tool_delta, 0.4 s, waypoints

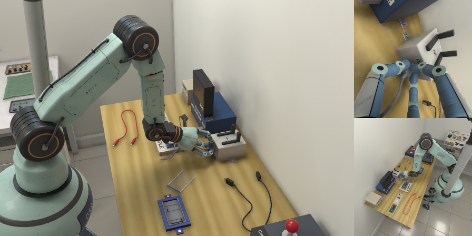R 103 877 1056, 80 55 24, 55 -49 -68, 9, tips 0 -16 145, 2 1 140, -16 11 146. Base. Camera 920, -1 58 82, 100 3 0

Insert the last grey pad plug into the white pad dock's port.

R500499501500500500513t500495501i512507505m498500500 B500500500
